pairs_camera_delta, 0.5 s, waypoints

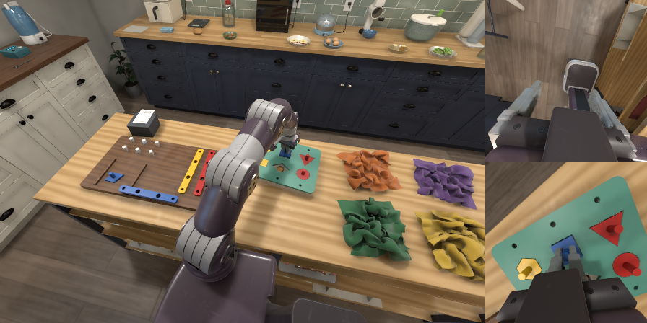R 205 -58 920, 18 43 88, 78 49 -39, 15. L -416 530 301, 0 62 78, 21 -76 61, 94. Base. Head -78 51. Camera 752, 0 -62 -78

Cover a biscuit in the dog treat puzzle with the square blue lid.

R: position x=+0 y=+7 z=+9 rotation rx=-0.1 ry=-0.4 rz=+0.4 grip=-7 | L: position x=+0 y=+0 z=+0 rotation rx=+0.0 ry=+0.0 rz=+0.0 | base forward=+0 left=+0 turn_left=+0.0
